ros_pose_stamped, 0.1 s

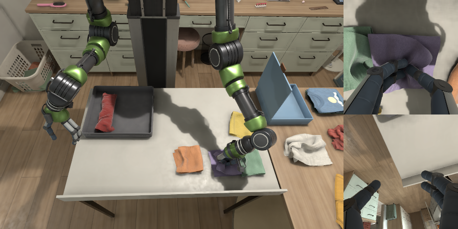R 465 -351 161, 42 0 -91, 20 98 9, 77, tips 0 -48 145, 12 46 146, -12 46 146. L 527 325 25, 0 0 -100, -1 -100 0, 0, tips 0 18 144, 12 4 144, -12 3 144. Base. Camera 828 35 868, -55 5 -83, 4 100 3
right_pose: {position: {x: 0.4648, y: -0.3509, z: 0.1614}, orientation: {x: 0.106, y: 0.971, z: 0.023, w: 0.213}}
right_gripper: {position: 0.0771}
right_thumb: {thumb_x: 0.0000, thumb_y: -0.0478, thumb_z: 0.1452}
right_index: {index_x: 0.0115, index_y: 0.0464, index_z: 0.1464}
right_middle: {middle_x: -0.0115, middle_y: 0.0464, middle_z: 0.1463}
left_pose: {position: {x: 0.5271, y: 0.3251, z: 0.0246}, orientation: {x: -1.000, y: 0.003, z: 0.000, w: 0.000}}
left_gripper: {position: 0.0000}
left_thumb: {thumb_x: 0.0000, thumb_y: 0.0177, thumb_z: 0.1436}
left_index: {index_x: 0.0115, index_y: 0.0040, index_z: 0.1443}
left_middle: {middle_x: -0.0115, middle_y: 0.0033, middle_z: 0.1445}
base: {forward: 0.0000, left: 0.0000, turn_left: 0.000}

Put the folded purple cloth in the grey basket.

right_pose: {position: {x: 0.4648, y: -0.3510, z: 0.1615}, orientation: {x: 0.106, y: 0.971, z: 0.023, w: 0.213}}
right_gripper: {position: 0.0776}
right_thumb: {thumb_x: 0.0000, thumb_y: -0.0481, thumb_z: 0.1452}
right_index: {index_x: 0.0115, index_y: 0.0468, index_z: 0.1464}
right_middle: {middle_x: -0.0115, middle_y: 0.0467, middle_z: 0.1463}
left_pose: {position: {x: 0.5269, y: 0.3251, z: 0.0228}, orientation: {x: -1.000, y: 0.003, z: 0.001, w: 0.000}}
left_thumb: {thumb_x: 0.0000, thumb_y: 0.0076, thumb_z: 0.1399}
left_index: {index_x: 0.0115, index_y: 0.0112, index_z: 0.1405}
left_middle: {middle_x: -0.0115, middle_y: 0.0098, middle_z: 0.1413}
base: {forward: 0.0000, left: -0.0002, turn_left: 0.000}
